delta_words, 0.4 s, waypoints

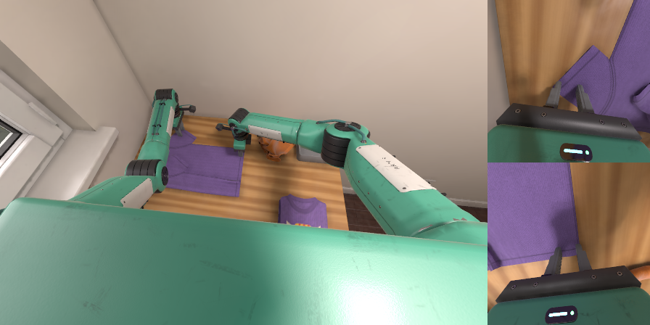R -12 750 492, 1 100 0, 10 0 99, 28. L -314 750 611, 0 100 -1, -10 -1 -100, 30. Base. Head 6 60. Camera 765, 0 87 50, 100 0 0

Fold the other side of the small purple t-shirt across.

R up 2 tipaway 1 L tipaway 0 close 2 B501500500
